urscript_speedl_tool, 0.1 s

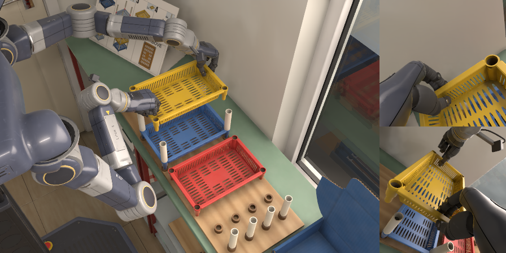R -135 985 847, 18 98 12, 83 -22 52, 0, tips 15 42 123, 24 57 125, 6 57 125, -10 41 57, -21 40 52. L 56 987 1036, 0 100 0, -85 -1 -53, 1, tips 15 -36 124, 24 -53 125, 7 -49 124, -10 -42 56, -22 -42 51. Base. Camera 1215, 0 78 63, 100 0 0

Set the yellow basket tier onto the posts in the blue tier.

speedl(in_tool([-0.078, -0.004, 0.048, 0.00, 0.00, 0.00]), a=5) # right
rq_move(255) # right
set_thumb([0.000, 0.000, 0.000]) # right
set_index([0.000, 0.000, 0.000]) # right
set_middle([0.000, 0.000, 0.000]) # right
set_ring([0.000, 0.000, 0.000]) # right
set_little([0.000, 0.000, 0.000]) # right
speedl(in_tool([0.072, -0.006, 0.043, 0.00, 0.00, 0.00]), a=5) # left
rq_move(255) # left
set_thumb([0.000, 0.000, 0.000]) # left
set_index([0.000, 0.000, 0.000]) # left
set_middle([0.000, 0.000, 0.000]) # left
set_ring([0.000, 0.000, 0.000]) # left
set_little([0.000, 0.000, 0.000]) # left
set_base([0.000, 0.000, 0.00])
